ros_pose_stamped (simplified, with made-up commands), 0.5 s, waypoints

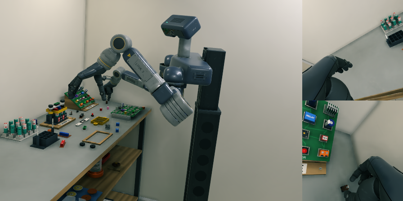R 497 -621 39, -1 0 -100, 67 -74 -1, 11, tips 15 28 124, 15 65 125, 6 44 74, -10 40 66, -21 39 60. L 394 427 330, 0 0 -100, -100 0 0, 96, tips 15 12 123, 21 -106 124, 4 -106 125, -13 -107 122, -28 -104 102. Base. Camera 133 1589 650, 2 -97 -26, -100 -5 9
right_pose: {position: {x: 0.4974, y: -0.6213, z: 0.0394}, orientation: {x: -0.932, y: -0.362, z: 0.003, w: 0.002}}
right_gripper: {position: 0.0115}
right_thumb: {thumb_x: 0.0148, thumb_y: 0.0281, thumb_z: 0.1245}
right_index: {index_x: 0.0152, index_y: 0.0654, index_z: 0.1252}
right_middle: {middle_x: 0.0059, middle_y: 0.0437, middle_z: 0.0740}
right_ring: {ring_x: -0.0098, ring_y: 0.0403, ring_z: 0.0659}
right_little: {little_x: -0.0215, little_y: 0.0388, little_z: 0.0597}
left_pose: {position: {x: 0.3943, y: 0.4274, z: 0.3298}, orientation: {x: 0.707, y: -0.707, z: 0.000, w: 0.001}}
left_gripper: {position: 0.0960}
left_thumb: {thumb_x: 0.0151, thumb_y: 0.0120, thumb_z: 0.1231}
left_index: {index_x: 0.0211, index_y: -0.1057, index_z: 0.1242}
left_middle: {middle_x: 0.0040, middle_y: -0.1062, middle_z: 0.1253}
left_ring: {ring_x: -0.0125, ring_y: -0.1069, ring_z: 0.1215}
left_little: {little_x: -0.0281, little_y: -0.1044, little_z: 0.1022}
base: {forward: 0.0000, left: 0.0000, turn_left: 0.000}

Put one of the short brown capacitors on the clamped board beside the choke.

right_pose: {position: {x: 0.4973, y: -0.6201, z: 0.0231}, orientation: {x: -0.930, y: -0.368, z: 0.002, w: 0.000}}
right_gripper: {position: 0.0113}
right_thumb: {thumb_x: 0.0149, thumb_y: 0.0275, thumb_z: 0.1244}
right_index: {index_x: 0.0149, index_y: 0.0658, index_z: 0.1251}
right_middle: {middle_x: 0.0058, middle_y: 0.0439, middle_z: 0.0742}
right_ring: {ring_x: -0.0098, ring_y: 0.0403, ring_z: 0.0660}
right_little: {little_x: -0.0212, little_y: 0.0388, little_z: 0.0597}
left_pose: {position: {x: 0.3944, y: 0.4276, z: 0.3297}, orientation: {x: 0.707, y: -0.707, z: 0.000, w: 0.001}}
base: {forward: 0.0001, left: 0.0000, turn_left: 0.000}
